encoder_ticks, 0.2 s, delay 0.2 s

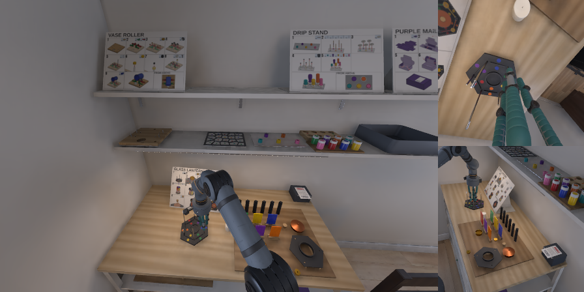R joints -19 -14 59 80 -13 49 40, 575 292 103, -1 -1 -100, -33 -94 2, 28. Torso joints 856. Base. Camera 31 173 918, 88 5 -47, 5 -100 0
1830,1885,2718,2959,1896,2605,2508,28,856,0,0,2048

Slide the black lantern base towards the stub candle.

1827,1890,2748,2936,1899,2596,2514,20,856,0,0,2048
